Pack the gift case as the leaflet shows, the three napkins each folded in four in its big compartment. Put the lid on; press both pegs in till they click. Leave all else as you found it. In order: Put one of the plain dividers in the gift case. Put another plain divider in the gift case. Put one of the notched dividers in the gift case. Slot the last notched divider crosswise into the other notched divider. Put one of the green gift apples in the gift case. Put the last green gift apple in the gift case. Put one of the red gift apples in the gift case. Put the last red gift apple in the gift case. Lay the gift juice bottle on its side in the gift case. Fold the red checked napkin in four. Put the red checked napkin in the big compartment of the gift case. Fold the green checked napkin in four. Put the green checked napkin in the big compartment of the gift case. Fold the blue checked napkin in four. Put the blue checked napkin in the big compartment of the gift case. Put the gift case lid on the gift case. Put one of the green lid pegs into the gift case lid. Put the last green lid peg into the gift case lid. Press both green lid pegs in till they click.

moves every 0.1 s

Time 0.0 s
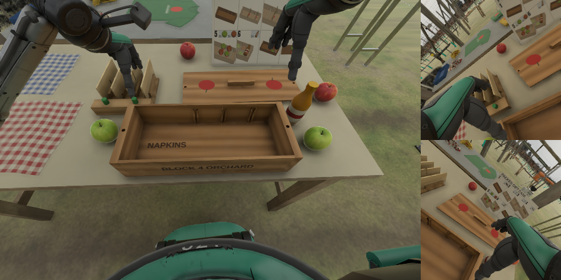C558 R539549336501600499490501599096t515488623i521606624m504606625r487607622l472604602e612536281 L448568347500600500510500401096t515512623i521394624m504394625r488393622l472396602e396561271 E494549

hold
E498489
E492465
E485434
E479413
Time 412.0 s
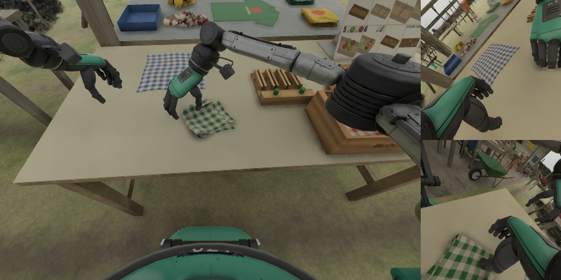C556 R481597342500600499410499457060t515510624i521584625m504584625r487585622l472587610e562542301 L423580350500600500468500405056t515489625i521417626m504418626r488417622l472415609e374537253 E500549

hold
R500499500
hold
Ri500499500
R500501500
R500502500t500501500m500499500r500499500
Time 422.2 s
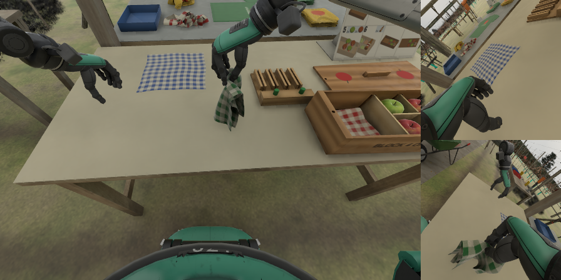C556 R511568340499600500402499522000t512534625i522548625m504550626r487548622l473549609e599528288 L423581349500600500469500405056t515489625i521417626m504418626r488417622l472415609e375538251 E500549

R513499487500517500500
R513498487500517500500
R513498487500517500500
R514499487499517500500
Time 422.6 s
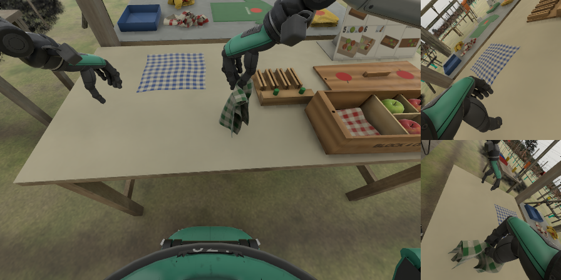C556 R516567335499600500410499544000t512534625i522548625m504550626r487548622l473549609e607526281 L423581349500600500469500405056t515489625i521417626m504418626r488417622l472415609e375538251 E500549

R514499487500516500500
R515500487500516500500e515495482
R516500486500515500500e513495482
R517500486499515500500e514497481
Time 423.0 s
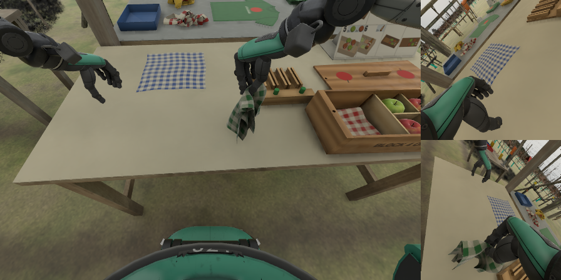C557 R522567330499600500422499562000t512534625i522548625m504550626r487548622l473549609e613524273 L423581348500600500469500405056t515489625i521417626m504418626r488417622l472415609e375538251 E500549

R517499485499514500500
R517501485499514500500
R517499486500514500500
R517500486500514499500
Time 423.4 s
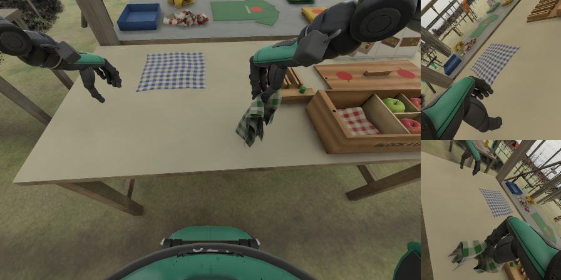C557 R529567324499600500436499577000t512534625i522548625m504550626r487548622l473549609e619524265 L423581348500600500469500405056t515489625i521417626m504418626r488417622l472415609e375538251 E500549

R517501485500514499500
R516500485500514500500
R516500486500514500500
R515500488499513500500
